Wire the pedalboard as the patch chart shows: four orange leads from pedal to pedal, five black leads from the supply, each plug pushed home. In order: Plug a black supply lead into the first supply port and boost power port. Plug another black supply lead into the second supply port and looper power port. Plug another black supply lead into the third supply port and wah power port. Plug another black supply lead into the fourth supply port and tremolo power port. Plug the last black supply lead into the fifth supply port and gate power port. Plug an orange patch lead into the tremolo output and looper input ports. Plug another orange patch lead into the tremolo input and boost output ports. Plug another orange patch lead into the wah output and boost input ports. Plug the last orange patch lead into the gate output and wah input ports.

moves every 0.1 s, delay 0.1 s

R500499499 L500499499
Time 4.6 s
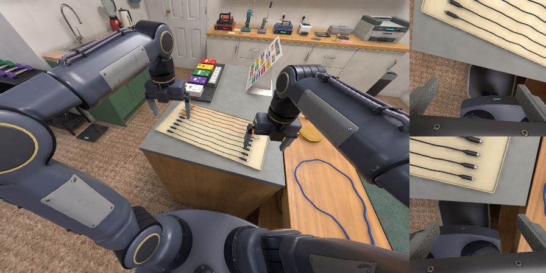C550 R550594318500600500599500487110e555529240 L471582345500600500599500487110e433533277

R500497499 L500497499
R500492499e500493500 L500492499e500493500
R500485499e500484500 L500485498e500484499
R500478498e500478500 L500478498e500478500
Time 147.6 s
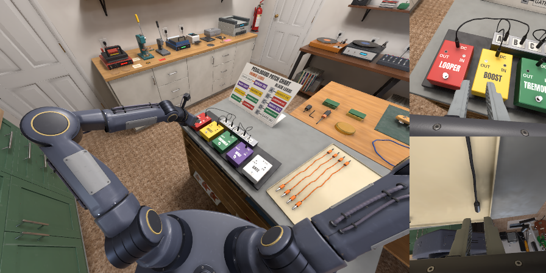C550 R634657261439571465550500413017e613562275 L490627389545570555577500436022e408560308

R486507492
R482510490
R484514491500501500500
R489515494
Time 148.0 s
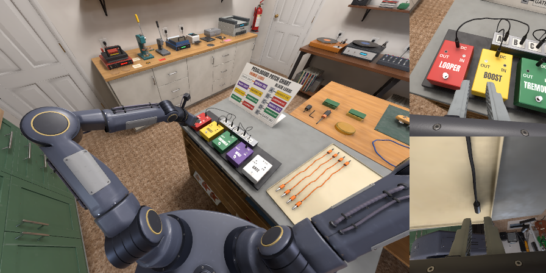C550 R628661258439571465550500413017e612561275 L490627389545570555577500436022e408560308

R494514497
R497511498
R499506499
R499502499
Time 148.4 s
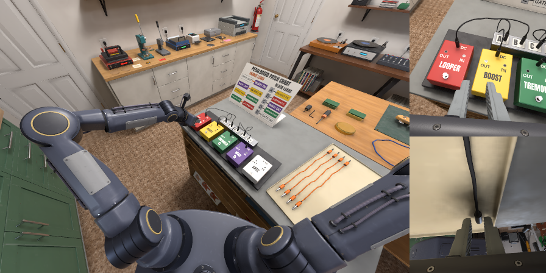C550 R626667257439571465549499413017e614563276 L490627389545570555577500436022e408561308

hold
R499500499500500500483
hold
hold
hold
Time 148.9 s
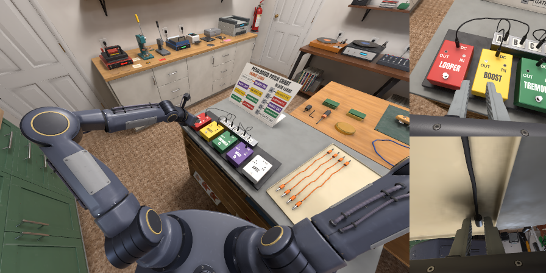C550 R626667257439571465549499413016e614563276 L490627389545570555577500436022e408560308

hold
hold
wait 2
R500489500
R503478501502500498500
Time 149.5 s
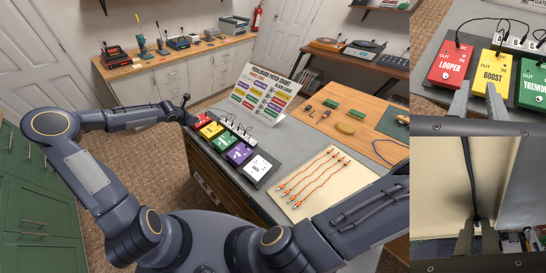C550 R626667257439571465549499413010e613563275 L490627389545570555577500436022e408561308

R510466505505499493500
R518458509508498488500
R526455514511498484500
R529457516513498482500
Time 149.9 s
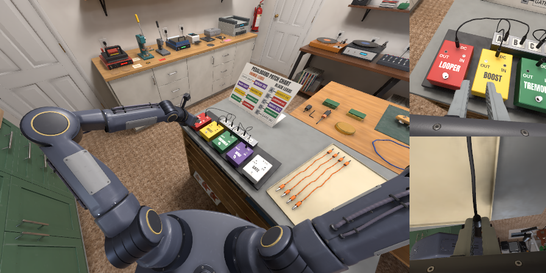C550 R632652260449580470551501414010e604549268 L490627389545570555577500436022e408560308

R532456517514498481500
R531457516514498481500
R532459517513498481500
R534459519514498481500
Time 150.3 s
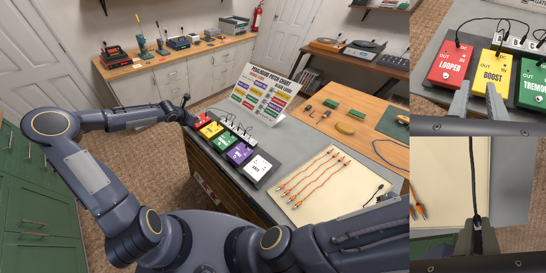C550 R645634268474596487554503416010e593540256 L490627389545570555577500436022e408561308

R536461520514498481500
R538463520513498481500
R540464521513498481500
R541465523514498480500
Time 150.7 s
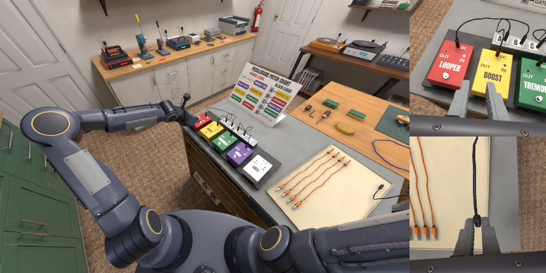C550 R661618276501600505557503418010e588537251 L490627389545570555577500436022e408561308

R542469523514498481500
R544469524514498480500
R546471524514498480500
R546472525514498481500
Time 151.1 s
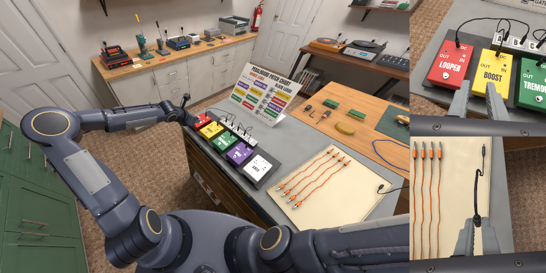C550 R679605287528593525561503420010e589537251 L490627389545570555577500436022e408561308

R547473525514498481500
R545474524513498481500
R541476521512499483500
R535477519511499485500
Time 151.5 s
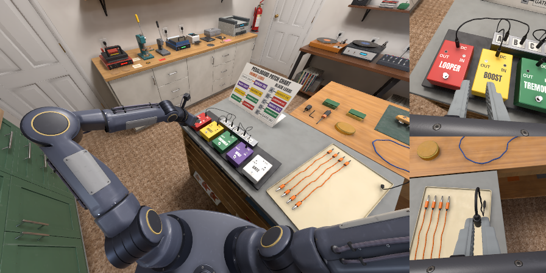C550 R698594297550576542563501423010e594540254 L490627389545570555577500436022e408561308

R530477516508499489500
R525477513504499493500
R519479510502500497500
R515480508 L500500498500500500540
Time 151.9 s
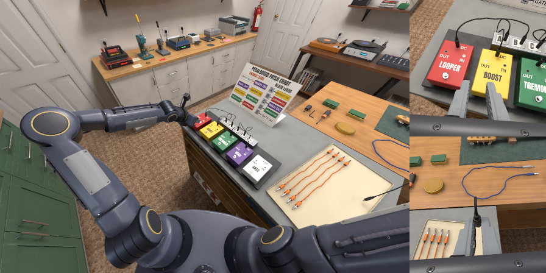C550 R711584304558565549565499424010e601545258 L490627389545570555577500436022e408561308

R511483505 L506500494500500500540
R507488503 L514500488500501500540
R500490502500500500500 L525500479500502500540
R492491501499500501500 L533501472500502500535
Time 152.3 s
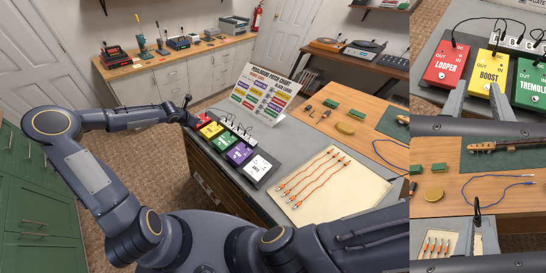C550 R715578306559564549564500423010e604548261 L495628386546571554576500435048e411557308

R485490501498500502500 L538501468500502500500e524486503
R481490501498500503500 L539502468500503500500
R475490502497500503500 L540502468500503500500
R470491503497500504500 L541502466500503500500
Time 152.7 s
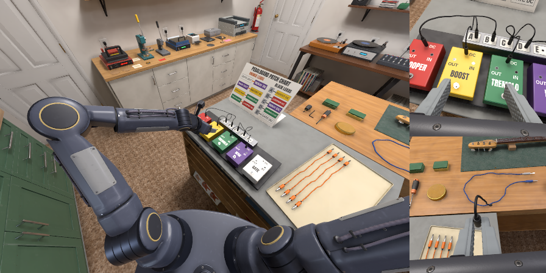C550 R709575307557567547564500423010e599544260 L511629373548571552574501432075e422552310

R465493504496500505500 L540502467500503500500
R461495504495500506500 L539502468499503499500
R456497505495500506500 L540502467499503499500
R452497505494500507500 L540501467500503500500e528505514
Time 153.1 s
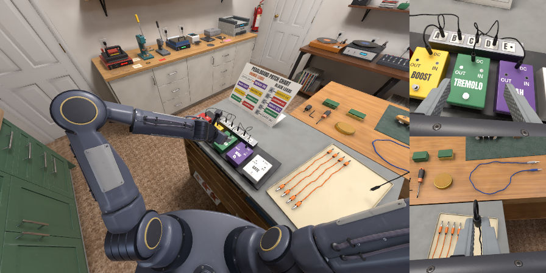C550 R695573309552574543564499423010e590538255 L528630359550571550571500429075e433551314

R446497506493500508500 L541501466500503500500e532506515
R443497507493500509500 L540501468500503500500e534506513
R441496507493499509500 L540501468500503500500
R440496507492499509500 L540502467500503500500
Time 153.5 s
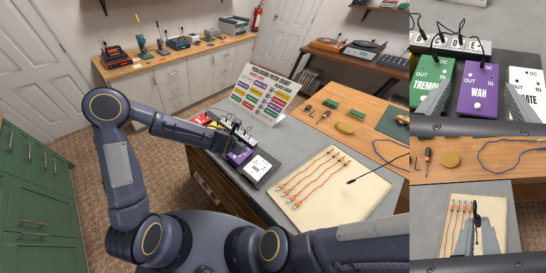C550 R672572313543583536564500423010e582534246 L546631346552571548568500426075e448554319

R441496507492500509500 L539502468500503500500
R439497508492500509500 L541501467500503499500
R440497508493500509500 L540501467500503499500
R441497507493500509500 L539502468500503500500
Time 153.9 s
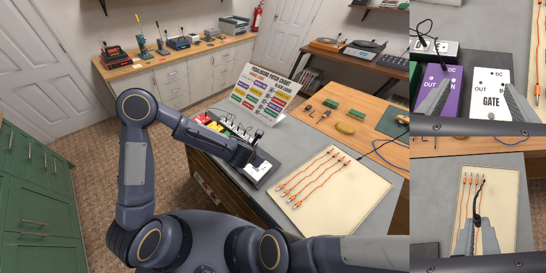C550 R648571316533591526564499423010e580533240 L563632332554571546565500424075e465556320

R443497507493500509500 L541505469500503500500e544512499
R448497506493500509500 L541509472500503500500e544516498
R452498506494500508500 L542516477e545519497
R458499505495500507500 L540522484501502499500e543522496
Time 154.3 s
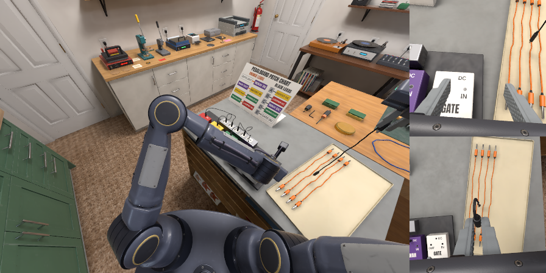C550 R626570319522596517564499423010e581534241 L581635320555571543562500421075e484562319

R463499504496500506500 L537528491
R467499504496500505500 L532532497
R473499503497500504500 L523526501
R478499502497499503500 L515518502
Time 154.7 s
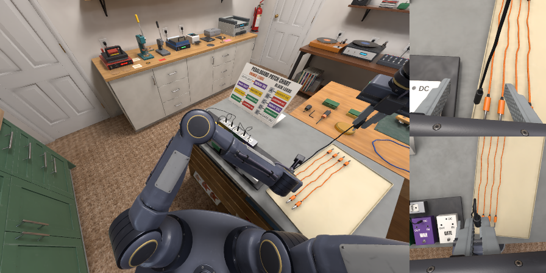C550 R612570321514598511564500423010e581533243 L596647317556571543561501421075e498572317

R483499501498499502500 L506508502
R487499501499500502500
R492499500 L499499499
L499499499
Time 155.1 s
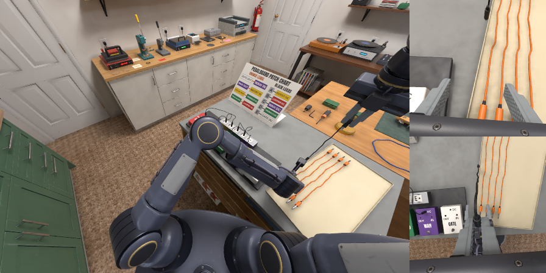C550 R606570322511599509564500423010e581533244 L599651318556571543561500421075e500574317

hold
hold
hold
hold
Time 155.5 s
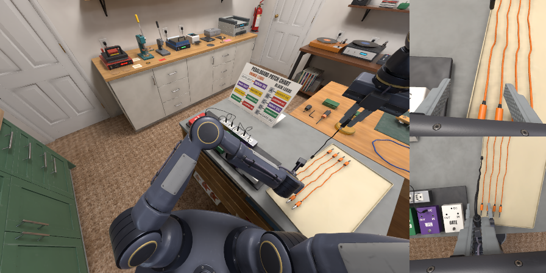C550 R605570322511599509564500423010e581533244 L599651318556570543561500420075e500574317

R498499499 L497499499
hold
hold
R498498499
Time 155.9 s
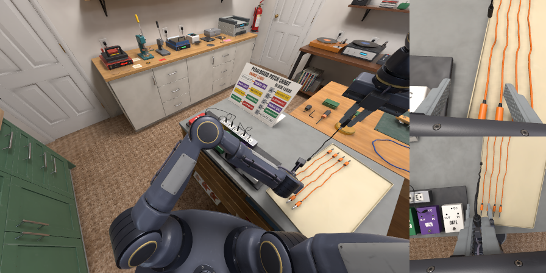C550 R605570322511599509564500423010e581533244 L598651318556570543561500420075e500574317

hold
R498499499
hold
hold
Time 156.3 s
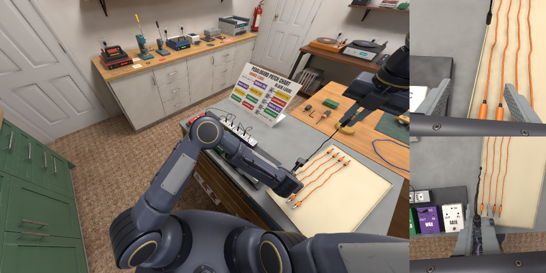C550 R605570322511599509564500423010e581533244 L598651318556570543561500420075e500574317

hold
hold
hold
hold
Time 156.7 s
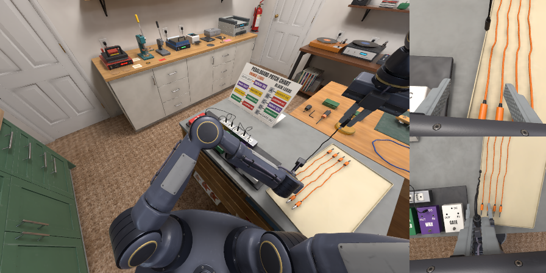C550 R605570322511599509564500423010e581533244 L598651318556570543561500420075e500574317

hold
hold
hold
hold
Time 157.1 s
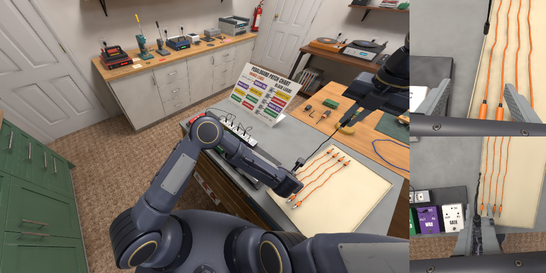C550 R605570322511599509564500423010e581533244 L598651318556570543561500420075e500574317

hold
hold
hold
hold
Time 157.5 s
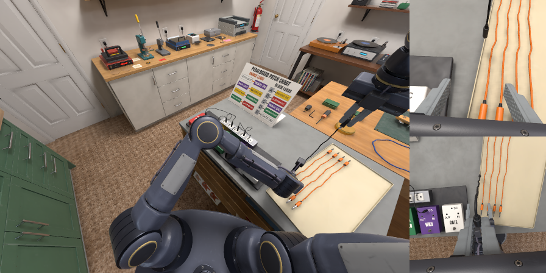C550 R605570322511599509564500423010e581533244 L598651318556570543561500420075e500574317

hold
hold
hold
hold
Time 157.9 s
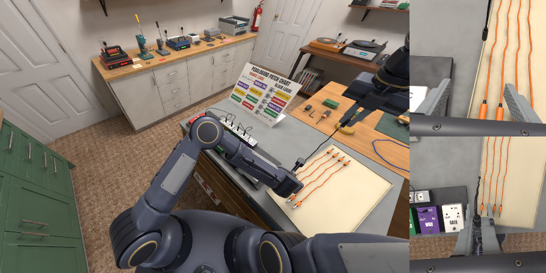C550 R605570322511599509564500423010e581533244 L598651318556570543561500420075e500574317

hold
hold
hold
hold
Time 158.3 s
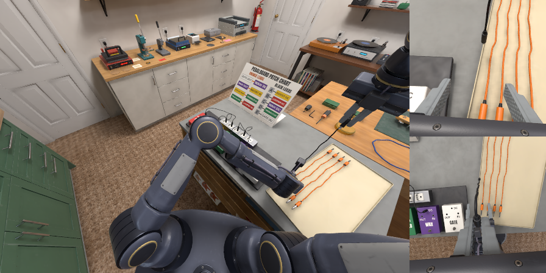C550 R605570322511599509564500423010e581533244 L598651318556570543561500420075e500574317

hold
hold
hold
hold
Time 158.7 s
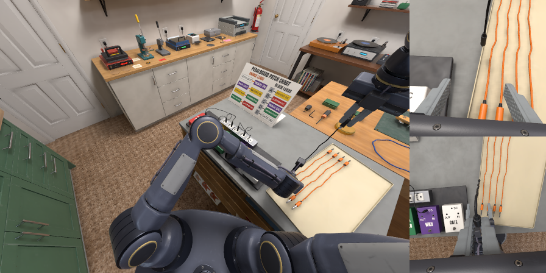C550 R605570322511599509564500423010e581533244 L598651318556570543561500420075e500574317

hold
hold
hold
hold
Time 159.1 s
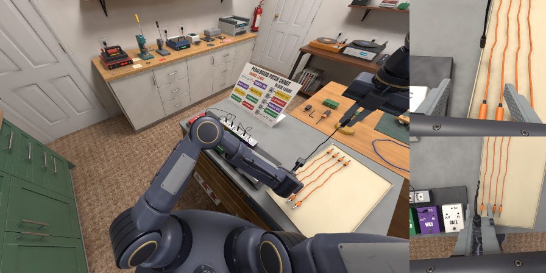C550 R605570322511599509564500423010e581533244 L598651318556570543561500420075e500574317

hold
hold
hold
hold
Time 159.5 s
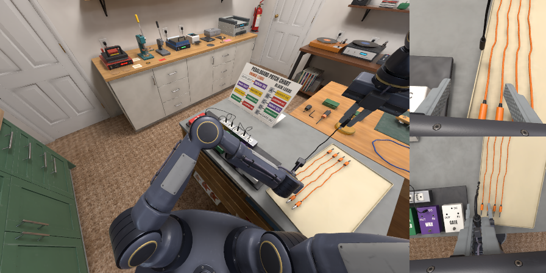C550 R605570322511599509564500423010e581533244 L598651318556570543561500420075e500574317

hold
hold
hold
hold
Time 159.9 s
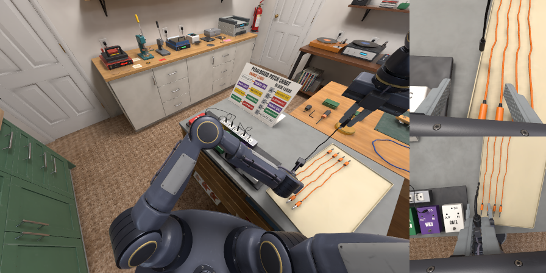C550 R605570322511599509564500423010e581533244 L598651318556570543561500420075e500574317

hold
hold
hold
hold
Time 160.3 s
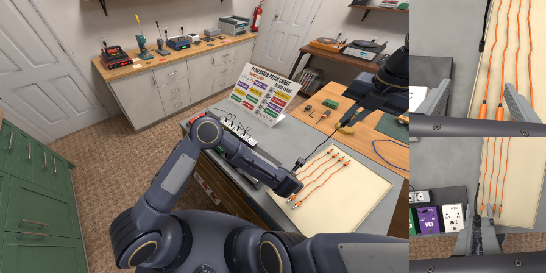C550 R605570322511599509564500423010e581533244 L598651318556570543561500420075e500574317

hold
hold
hold
hold
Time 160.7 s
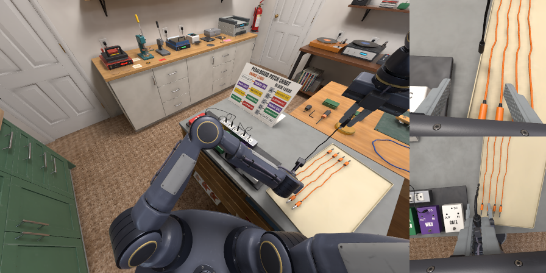C550 R605570322511599509564500423010e581533244 L598651318556570543561500420075e500574317

hold
hold
L503501503500500500465
L509504507501500499500
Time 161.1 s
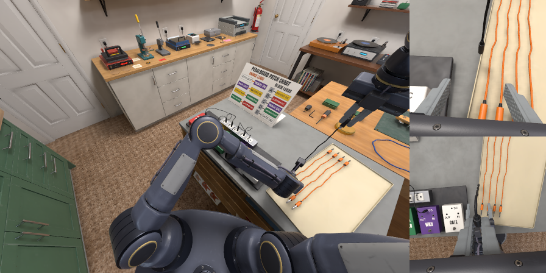C550 R605570322511599509564500423010e581533244 L599651318556570543561500421075e500575317

L517507512501500498500
L523509516501500497500
L525507518501500498500
L524504518
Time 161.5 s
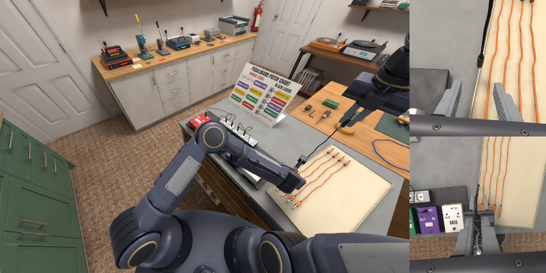C550 R605570322511599509564500423010e581533244 L608655325558569544561500421040e505581317

L520501515501500499500
L513499510
L506498504
L502498501
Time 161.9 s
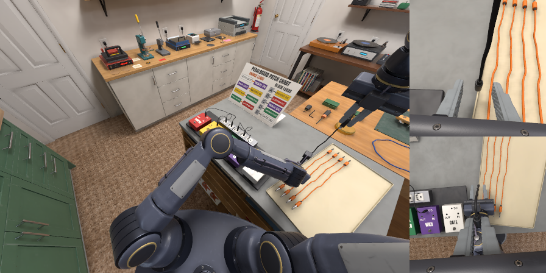C550 R605570322511599509564500423010e581533244 L614655330558568545561500421040e509585315

hold
L499499499500500500460
hold
hold
hold
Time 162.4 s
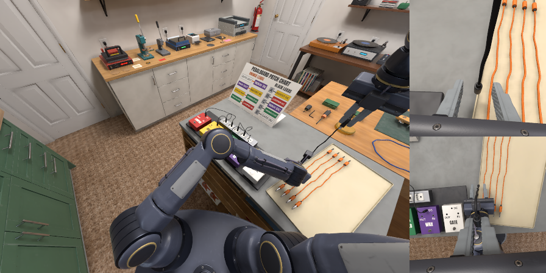C550 R605570322511599509564500423010e581533244 L615655330558568545561500421040e509585315

hold
hold
hold
hold
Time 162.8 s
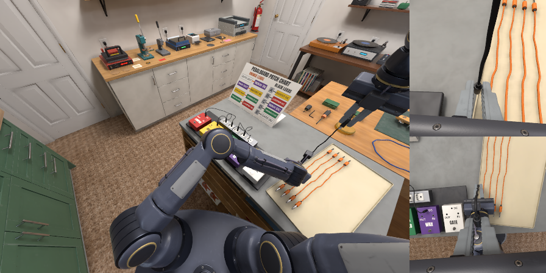C550 R605570322511599509564500423010e581533244 L615655330558568545561500421010e509585315

hold
hold
R498501503500502500500 L493494496
R497504507500503500500 L487488493e489490505
R496506510500504500500 L478479489
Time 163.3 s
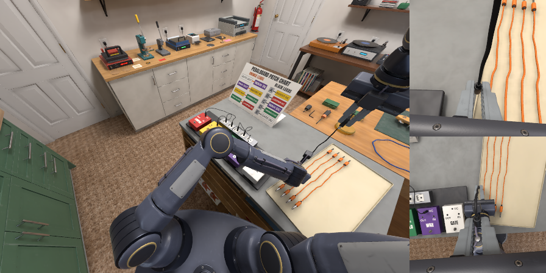C550 R605571324511599509563500422010e581533246 L612653328558568545561500421009e507583316

R495508512500505500500 L470473486
R495511515500507500500 L463468485
R494514519500508499500 L459468488
R494517521500509499500 L455470496499500501500
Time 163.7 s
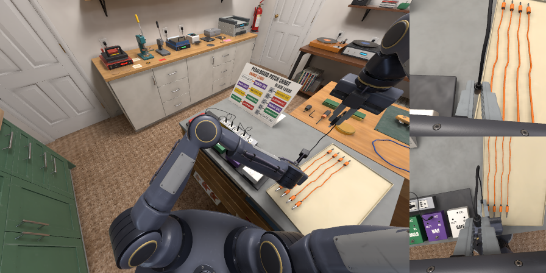C550 R603576331512599507555500416010e581534251 L599641323559567545561500420009e495570318

R494518521500509500500 L451475505499500502500e455475508
R494519521501509500500 L450480512498500503500e452480509
R494520520501509500500 L451485517498500503500e453484507
R494521518501508500500 L461497522499500503500
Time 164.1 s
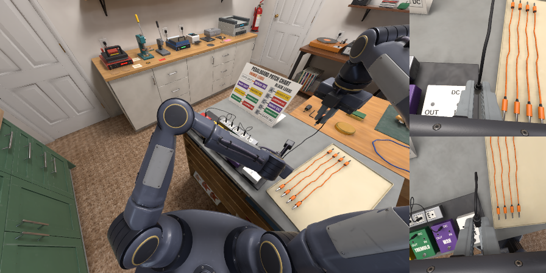C550 R601584340513599506543500410010e580534260 L579632327557570543560500420009e476560321

R496520515500507500500 L474512525499500503500
R497517513500506500500 L492525524
R497513511500505500500 L508530519
R497510508501504500500 L512526512
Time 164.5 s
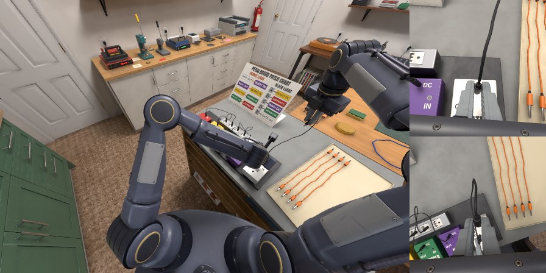C550 R600592346513599504535499406010e580536266 L575641337555572542560501420009e473564325

R497508505 L509517507
R497504502500501500500 L504508503
hold
hold
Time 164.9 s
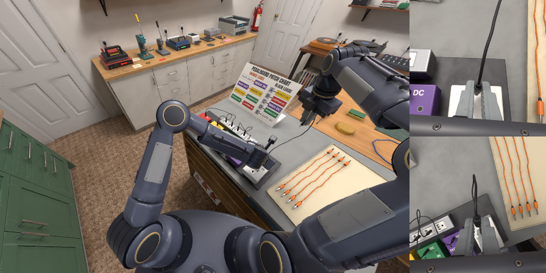C550 R600594348513599504533500405010e580536268 L577646339555572542560501420009e476568326

hold
L499502499
L499505499
L499506499
L499505499500500499500
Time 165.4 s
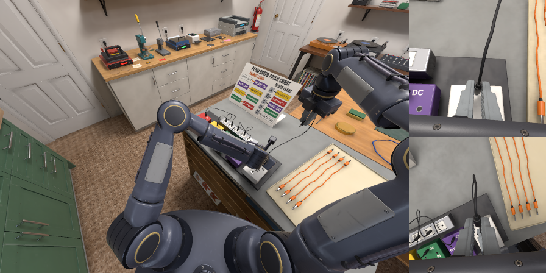C550 R600594348513599504533500405010e580536268 L577647339555572542560501420009e477569327

L499505499
L499506499
L498509499
L498512498
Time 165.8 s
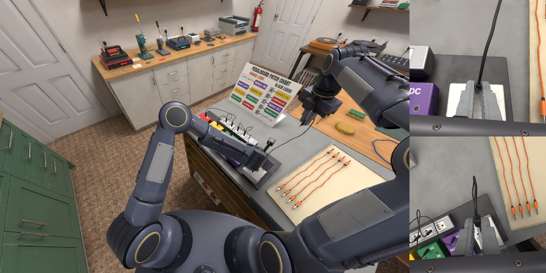C550 R600594348513599504533500405010e580536268 L578650340555571543560501420009e477570328

L498511498
hold
L498501498
L499498499
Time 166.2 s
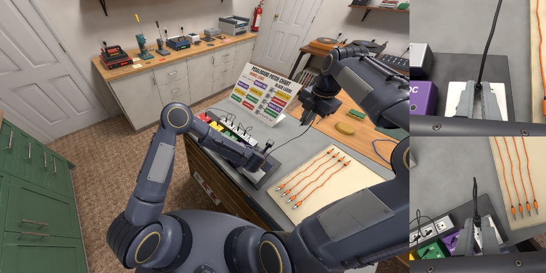C550 R600594348513599504533500405010e580536268 L578651339556571543560500420009e478571328

hold
hold
hold
hold
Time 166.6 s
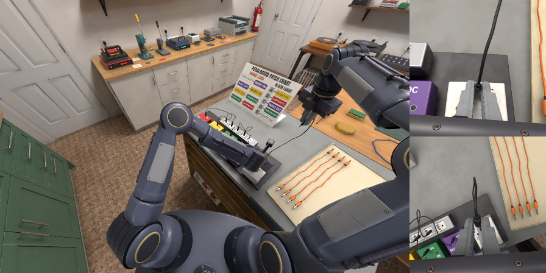C550 R600594348513599504533500405010e580536268 L577651339555572542560500420009e478571328

L498497499500500500513
hold
hold
hold
hold
